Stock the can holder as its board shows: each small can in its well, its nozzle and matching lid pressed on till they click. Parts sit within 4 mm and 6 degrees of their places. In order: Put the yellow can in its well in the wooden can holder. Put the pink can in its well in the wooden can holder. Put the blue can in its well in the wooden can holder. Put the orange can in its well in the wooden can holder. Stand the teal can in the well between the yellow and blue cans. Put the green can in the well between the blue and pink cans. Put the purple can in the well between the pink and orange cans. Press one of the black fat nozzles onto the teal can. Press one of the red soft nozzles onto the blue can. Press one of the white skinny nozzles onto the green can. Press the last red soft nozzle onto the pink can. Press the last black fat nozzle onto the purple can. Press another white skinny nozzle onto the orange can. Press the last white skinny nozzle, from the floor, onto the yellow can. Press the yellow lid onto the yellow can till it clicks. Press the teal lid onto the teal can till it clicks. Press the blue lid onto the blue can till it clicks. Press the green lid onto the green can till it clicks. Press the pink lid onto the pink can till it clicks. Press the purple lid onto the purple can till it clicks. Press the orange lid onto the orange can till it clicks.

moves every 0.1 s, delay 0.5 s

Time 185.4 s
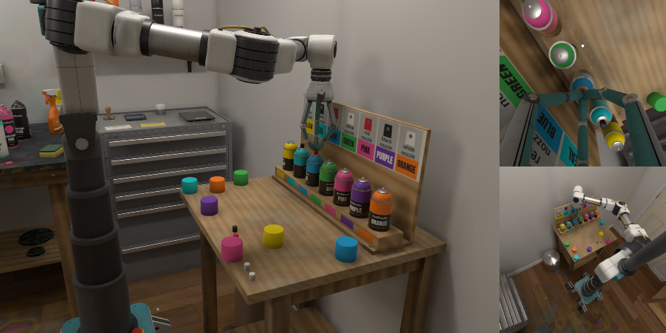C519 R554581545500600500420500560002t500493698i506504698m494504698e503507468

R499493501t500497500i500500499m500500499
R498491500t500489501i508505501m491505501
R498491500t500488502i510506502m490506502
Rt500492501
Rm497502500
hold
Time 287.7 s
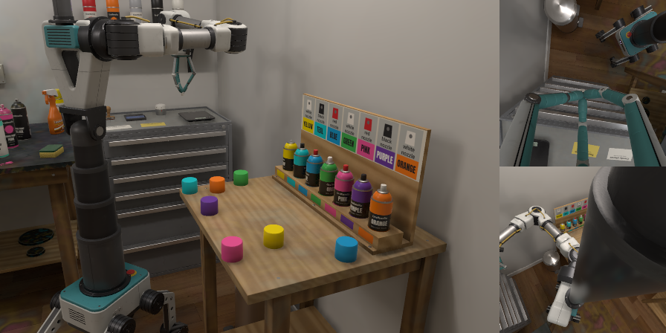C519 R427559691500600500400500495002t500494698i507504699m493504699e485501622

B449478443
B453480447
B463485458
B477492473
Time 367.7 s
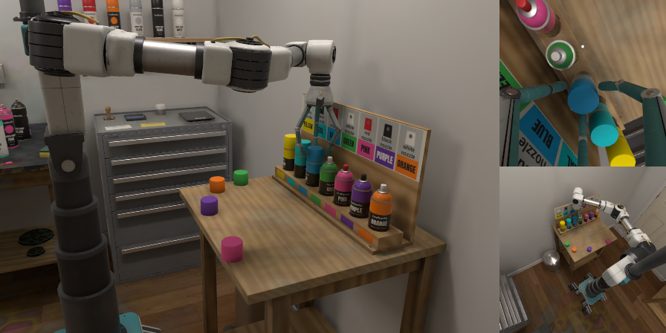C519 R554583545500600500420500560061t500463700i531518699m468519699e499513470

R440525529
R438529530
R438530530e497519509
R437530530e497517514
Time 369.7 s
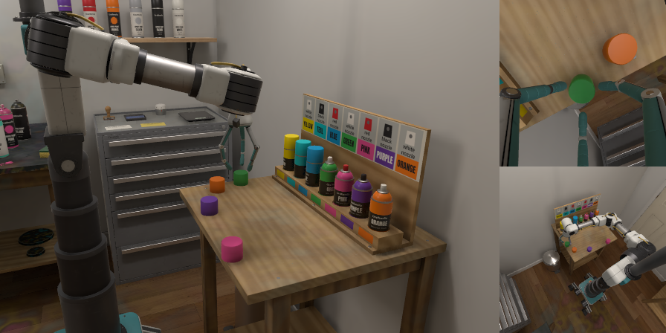C519 R494607573500600500420500560061t500463700i531518699m468519699e494528482

R499524499
R499524500
R499516500
hold
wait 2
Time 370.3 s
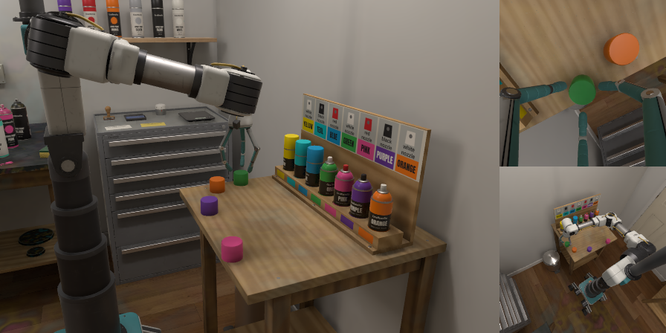C519 R494609573500600500420500560061t500463700i531518699m468519699e494529482

hold
Rt500503500i498499501m502499501
Rt500505500i496498501m504497501
Rt500505500m504497500
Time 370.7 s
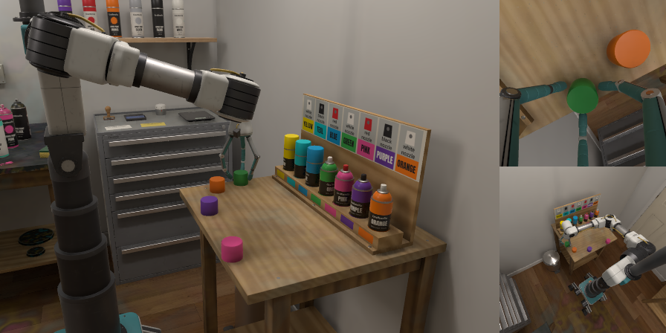C519 R495615573500600500420500560061t500463700i531518699m468519699e493532482

Rt500506500i495497500m505497500
Rt500506500i495497500m505497500
Rt500501500i495497500m501500500
Rt500505498i494496498m506496498
Rt500511497i487492496m514491496
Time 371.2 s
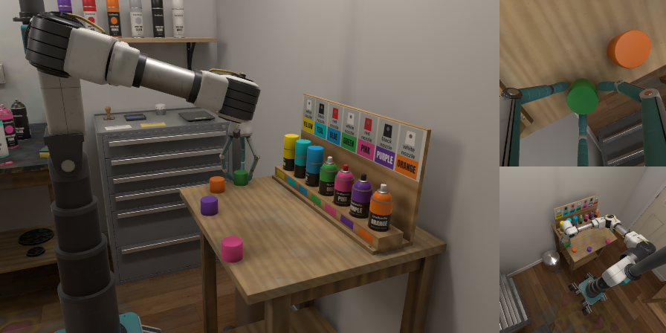C519 R494615573500600500420500560056t500465700i530517700m470518700e493533482

Rt500518495i480488493m522487493
Ri479488493m522487493
hold
hold
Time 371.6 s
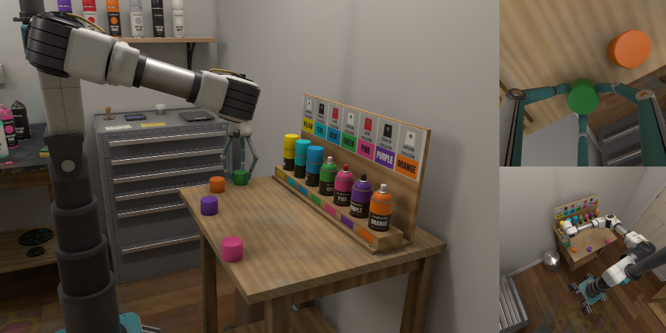C519 R494615573500600500420500560049t500469700i526515700m473516700e493533482

R498488501i480487493
R499474500e505485498
R499455500e507477497
R501442499e509469496
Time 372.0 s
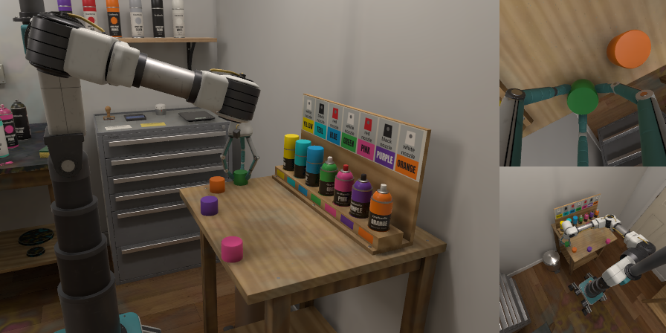C519 R494615573500600500420500560045t500472699i524515699m475515699e493533482

R507435495
R516436489
R530445479
R542456471
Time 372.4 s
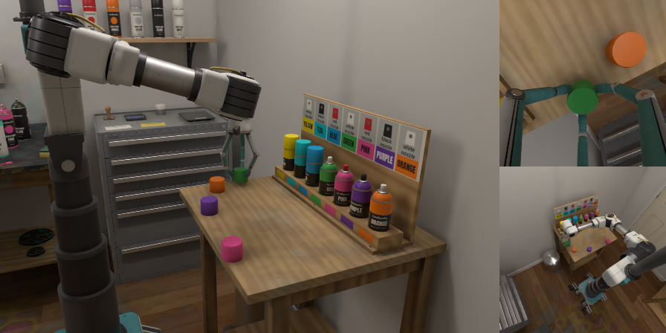C519 R494611573500600500420500560044t500472699i524514699m475514699e494531482

R550466465
R554472462
R555475461
R556476461e503484472
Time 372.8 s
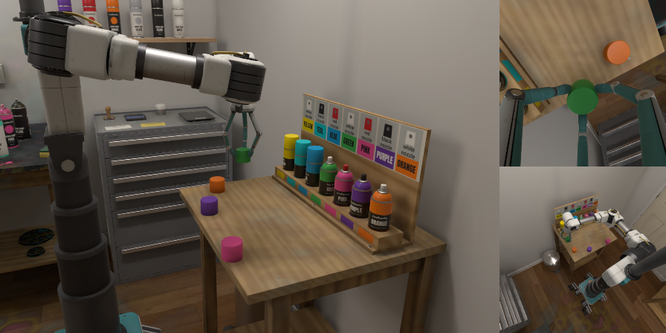C519 R498592571501600500420500560044t500472699i524514699m475514699e497521480

R556477461e502484475
R557477461e501484478
R556477461
R556477461
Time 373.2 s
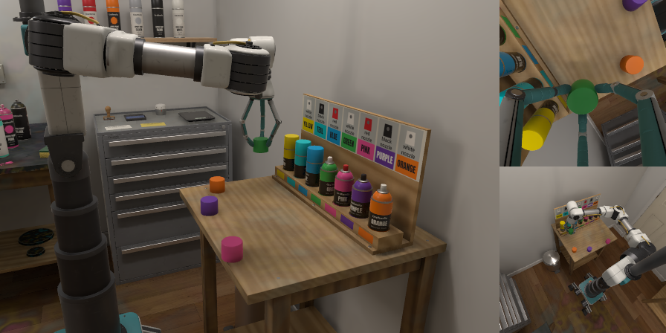C519 R513581560500600500420500560044t500472699i524514699m475514699e499515471

R556477461
R556479461
R553488462
R547499466
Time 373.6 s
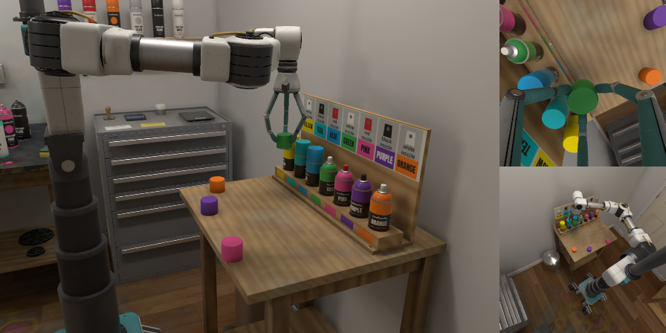C519 R532574548500600500420500560044t500472699i524514699m475514699e500510462

R533511476i479488493m522489493
R518519487
R507516495
hold
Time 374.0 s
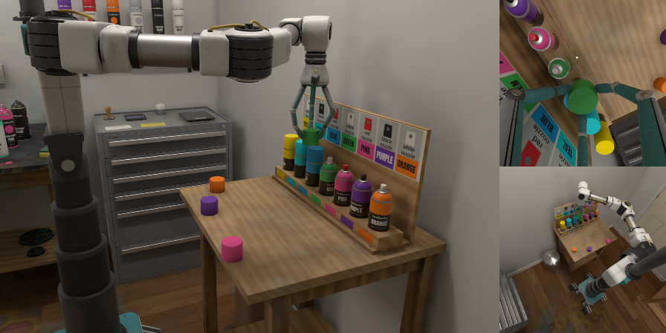C519 R550568535500600500420500560044t500472699i524514699m475514699e500506459

hold
hold
hold
R498508500e500502500
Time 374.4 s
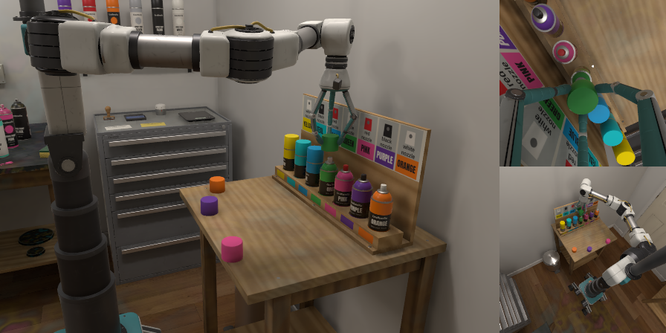C519 R561571528500600500420500560044t500472699i524514699m475515699e500506459

R498516499e500505499
R498523499
R498525499
R498524500
R498522500
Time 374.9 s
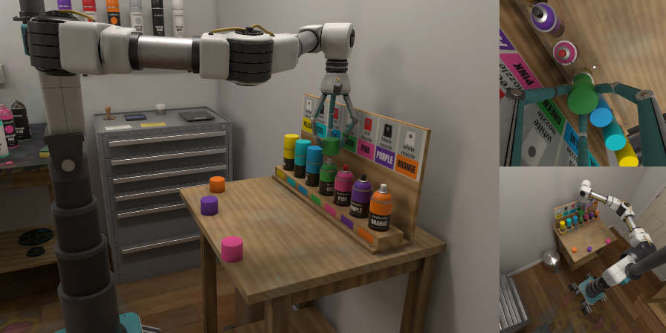C519 R562573528500600500420500560044t500472699i524514699m475515699e500507459

R498519500t500515497m521487493
R499516501
R498514501
R499516501
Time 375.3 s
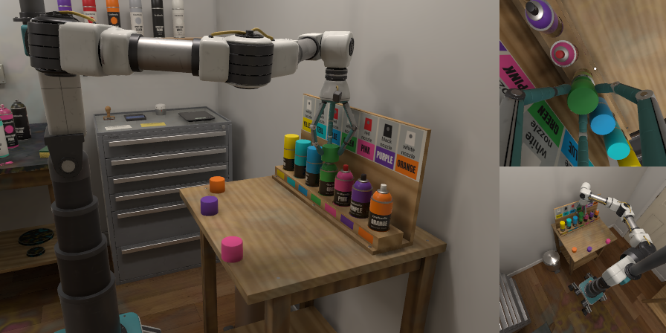C519 R562579527500600500420500560045t500472699i525515699m475515699e500509458

R499516501i478489493m520486493
Rt500517496i479488494m520487494
R499509501
R499503500
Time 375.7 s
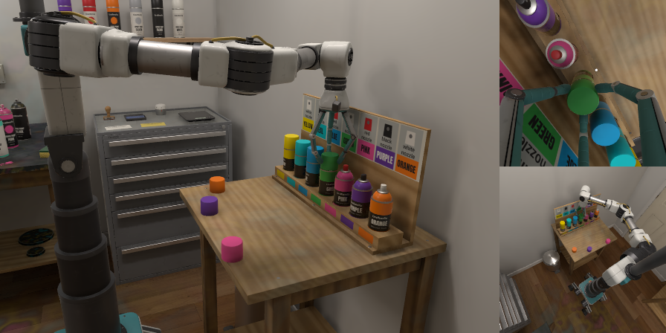C519 R561584527501600500420500560045t500471699i525514699m476516699e500512458

R499498500
R498494501
R498491501
R498488501
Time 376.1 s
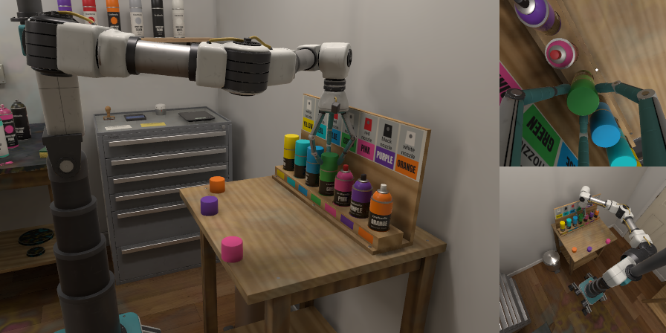C519 R561585527501600500420501560045t500471699i526514698m476516698e500513459

R498488501
hold
hold
hold
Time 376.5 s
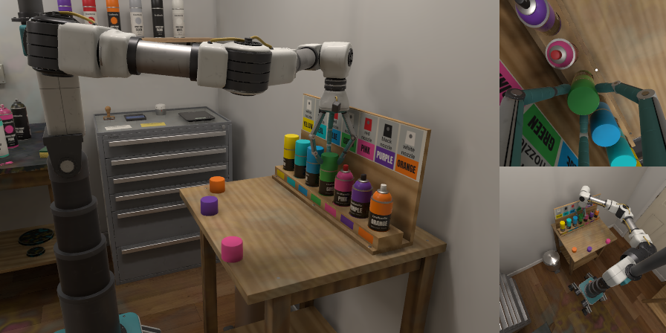C519 R562585527500600500420500560046t500471699i526514699m476516699e500513459

hold
R498503500
R498507500
R498508500
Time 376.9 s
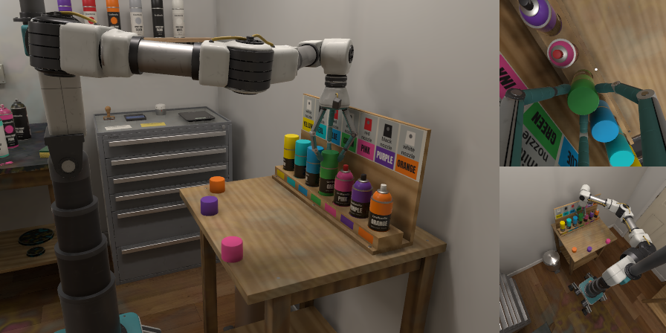C519 R562582527500600500420500560046t500471699i525515699m475517699e500512459

hold
hold
R498498500
hold
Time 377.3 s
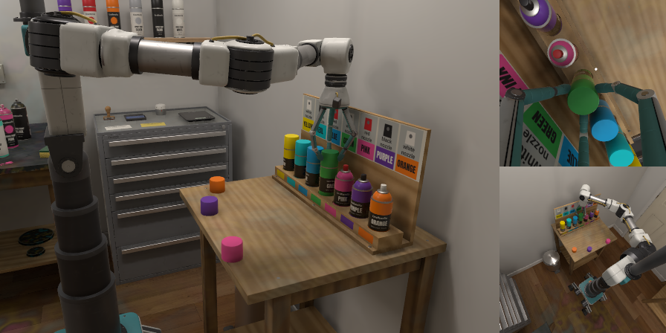C519 R562583527500600500420500560046t500471699i525515699m475517699e500512458

hold
R498499500t500508498i489494497m511493497
Rt500500499i500500501m500500501
Rt500499500i501500500m499500500
